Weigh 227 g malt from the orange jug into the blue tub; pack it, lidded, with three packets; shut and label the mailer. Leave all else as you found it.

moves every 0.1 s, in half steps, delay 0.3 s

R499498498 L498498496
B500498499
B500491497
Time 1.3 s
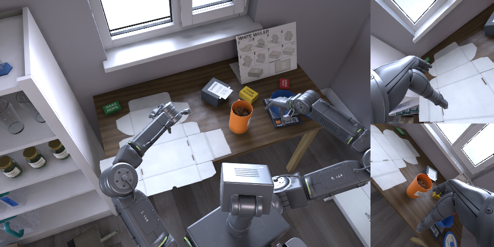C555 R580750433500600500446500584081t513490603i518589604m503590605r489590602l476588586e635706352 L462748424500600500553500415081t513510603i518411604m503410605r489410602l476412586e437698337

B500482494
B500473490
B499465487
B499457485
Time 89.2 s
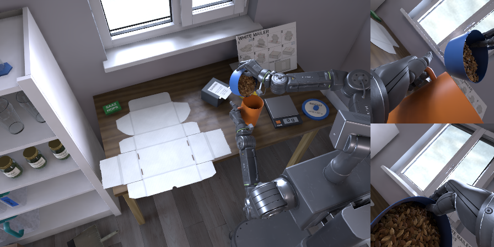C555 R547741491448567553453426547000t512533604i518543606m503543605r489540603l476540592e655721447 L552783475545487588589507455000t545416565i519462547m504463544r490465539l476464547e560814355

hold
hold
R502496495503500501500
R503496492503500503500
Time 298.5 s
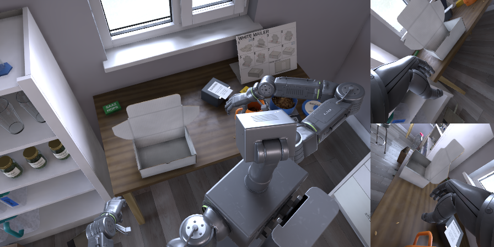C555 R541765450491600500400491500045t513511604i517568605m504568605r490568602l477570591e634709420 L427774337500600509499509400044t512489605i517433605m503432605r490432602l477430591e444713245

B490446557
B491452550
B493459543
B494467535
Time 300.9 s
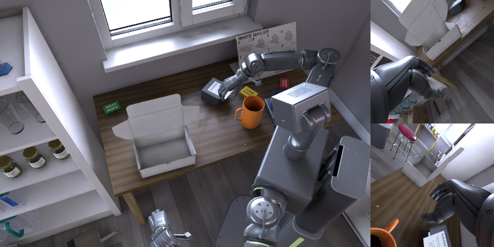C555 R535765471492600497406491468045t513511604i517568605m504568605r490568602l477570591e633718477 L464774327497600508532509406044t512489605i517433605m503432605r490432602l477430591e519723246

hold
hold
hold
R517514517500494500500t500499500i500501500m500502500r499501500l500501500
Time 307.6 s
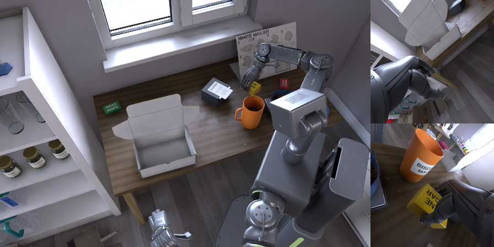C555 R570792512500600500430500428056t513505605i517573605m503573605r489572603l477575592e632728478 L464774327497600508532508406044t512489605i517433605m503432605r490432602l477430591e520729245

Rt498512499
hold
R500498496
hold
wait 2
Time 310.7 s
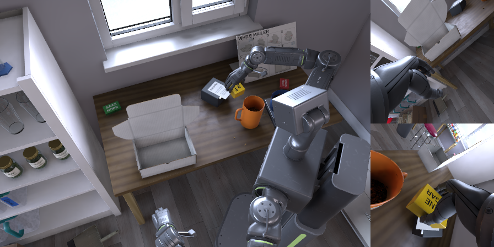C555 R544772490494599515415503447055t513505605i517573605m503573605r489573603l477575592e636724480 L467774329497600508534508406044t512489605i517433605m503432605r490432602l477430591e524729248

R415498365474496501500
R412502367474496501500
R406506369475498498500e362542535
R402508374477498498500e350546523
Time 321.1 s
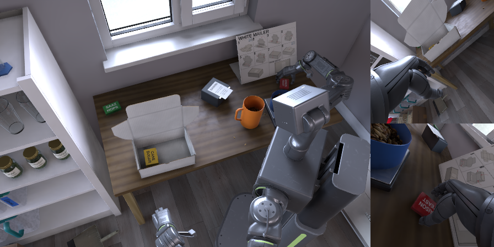C555 R623810534500600500402500518064t513503605i517579605m503580605r490579602l477580589e653743463 L467774329497600508534509406044t512489605i517433605m503432605r490432602l477430591e524729248

Ri500501500
hold
hold
Rt500503500i500496500m500495500r500494500l500491501
hold
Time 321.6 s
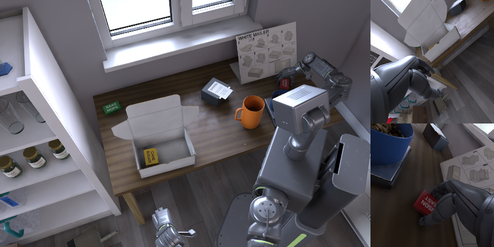C555 R623812534500600500402500518066t513500605i518579605m503579605r490579602l477578590e652744464 L467774329497600508534509406044t512489605i517433605m503432605r490432602l477430591e524729248

Rt500503500i500496500m500495500r500494500l500492501
Rt500503500i500496500m500495500r500495500l500494500
Rt500503500i500496500m500495500r500495500l500494500
Rt500503500i500496500m500495500r500495500l500495500
Rt500503500i500496500m500495500r500495500l500495500
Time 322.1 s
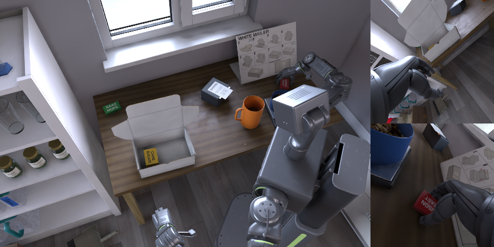C555 R623812534500600500402500518058t513503605i518574605m503574605r490573602l477568592e652744464 L467774329497600508534509406044t512489605i517433605m503432605r490432602l477430591e524729248

Rt500503500i500495500m500495500r500495500l500495500
Rt500503500i500495500m500495500r500495500l500495500
Rt500499500i500495500m501500500r500495500l500495500
Ri500498500m500501500r500501500l500495500
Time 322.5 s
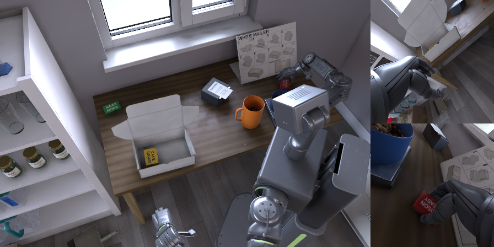C555 R623812534500600500402500518049t513506605i518569605m503567605r490567602l477561592e652744463 L467774329497600508534509406044t512489605i517433605m503432605r490432602l477430591e524729248

Rt500505500m500499500r499500500l500505500
Rt500512499i500498499m500497499
Rt500515499i500495499m500496499r500499500
Rt500513499i500494499m500496499r501498500
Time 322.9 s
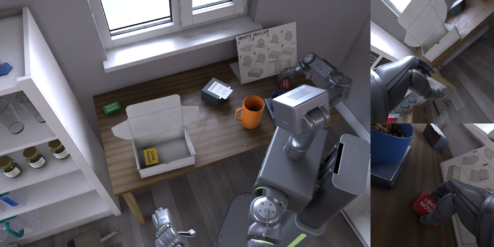C555 R623812534500600500402500518049t513505605i518566606m503567606r490565602l477555592e652744464 L467774329497600508534509406044t512489605i517433605m503432605r490432602l477430591e524729248

Rt500513499i500492499m500494499l500498500
hold
hold
Rt499513499
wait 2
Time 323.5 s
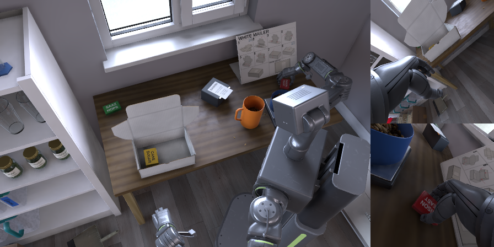C555 R623812534500600500402500518045t514508605i518566605m503565605r490565602l477560592e652744463 L467774329497600508534509406044t512489605i517433605m503432605r490432602l477430591e524729248

hold
R499488498
R499470498
R499446498
R501426497
R501420497
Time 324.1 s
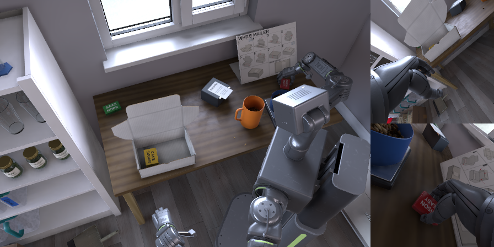C555 R623811534500600500402500518045t513508605i518566605m503565605r490565602l477560592e652744463 L467774329497600508534509406044t512489605i517433605m503432605r490432602l477430591e524729248

R502428499
R500448500
hold
hold
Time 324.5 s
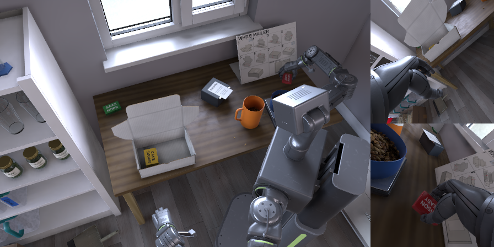C555 R623799534500600500402500518045t513508605i518566605m503565605r490565602l477560592e654739462 L467774329497600508534509406044t512489605i517433605m503432605r490432602l477430591e524729248

hold
hold
R474482488498498501500
R446464474496498500500
R413444459494498501500
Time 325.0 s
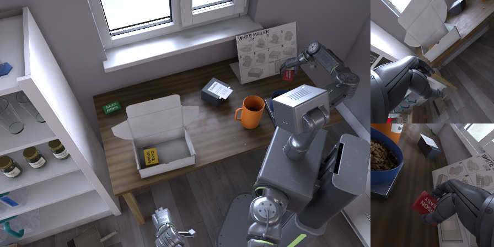C555 R623794534500600500402500518045t513508605i518566605m503565605r490565602l477560592e655737461 L467774329497600508534509406044t512489605i517433605m503432605r490432602l477430591e524729248

R392432449493498499500
R380426441493494499500
R375426435491492500500
R374430428492490502500
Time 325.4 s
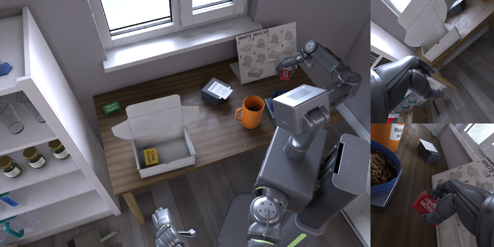C555 R616790531500600498401500517045t513508605i518566605m503565605r490565602l477560592e656734460 L468774329497600508534508406044t512489605i517433605m503432605r490432602l477430591e524729248

R376434423492488502500
R377438416492484502500
R379442411492482502500
R382450403494478501500
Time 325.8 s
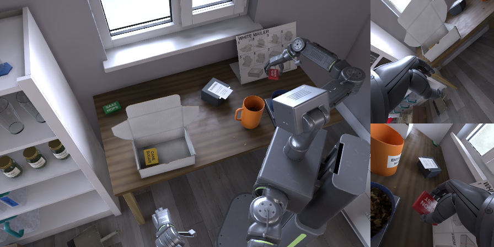C555 R595777520501600494401502513045t513508605i518566605m503565605r490565602l477560592e657728460 L467774329497600508534508406044t512489605i517433605m503432605r490432602l477430591e524729248

R384456397495474503500
R386466392496470502500
R387472389496468502500
R390478386498468501500
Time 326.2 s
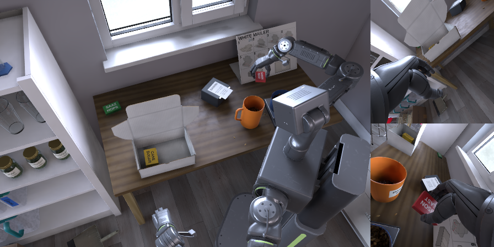C555 R575767505502600490400502503045t513508605i518566605m503565605r490565602l477560592e653725464 L467774329497600508534508406044t512489605i517433605m503432605r490432602l477430591e524729248

R391484383498468501500
R392490381498466501500
R392494381499466503500t501513499
R390500381499468503500
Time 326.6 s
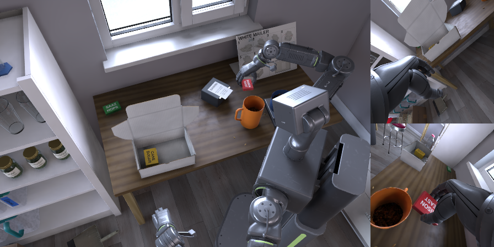C555 R555762486504599489401503485045t513508605i518566605m503565605r490565602l477560592e645724472 L467774329497600508534508406044t512489605i517433605m503432605r490432602l477430591e524729248

R390504381501470502500
R386510383501472502500e343532560
R383514387502476504500e331526545
R380518393502480504500
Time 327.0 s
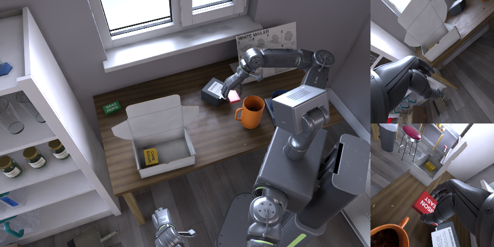C555 R537761466506599491406503466045t514508605i518566605m503565605r490565602l477560592e628727485 L467774329497600508534508406044t512489605i517433605m503432605r490432602l477430591e524729248

R378520398504486505500
R374524404504490505500
R370526410504496505500
R365528417504502505500
